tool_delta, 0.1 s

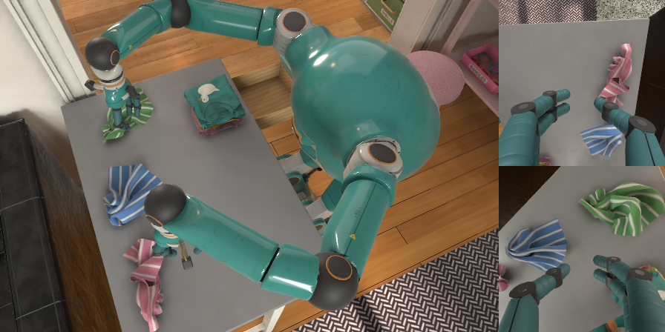R -313 872 643, 1 100 -2, 18 2 98, 34, tips 0 -26 146, 12 25 146, -12 25 147. L -130 849 272, 1 100 -1, -94 1 -33, 35, tips 0 27 145, 12 -25 146, -12 -25 147. Base. Camera 1740, 2 87 50, 100 -2 0

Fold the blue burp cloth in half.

R499494498498502495501t500500500i500500500m500500500 L500500501500500500499t500500500i500500500m500500500 B500500500
